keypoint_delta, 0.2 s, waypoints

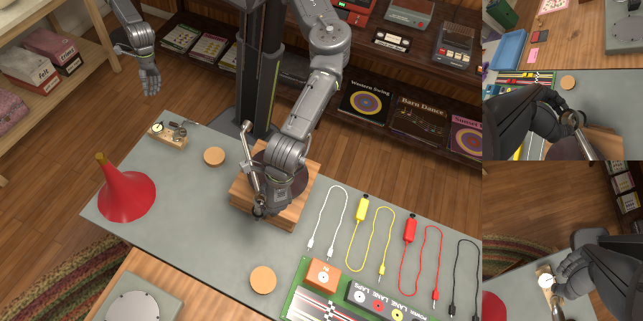R -314 817 778, 1 67 -74, -1 74 67, 19, tips 12 23 105, 18 55 106, 3 55 105, -10 55 102, -23 57 92. L 79 723 324, -22 89 41, -25 -46 85, 25, tips 11 -20 104, 20 -57 104, 4 -57 104, -9 -37 47, -18 -35 43. Base. Camera 989, 3 85 52, 100 -3 0

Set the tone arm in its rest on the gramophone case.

R500500500t500500500i500500500r500500500l500500500 L499508498507505491500492517t506462482i497517494m500517493r500500500l500500500 B500500500
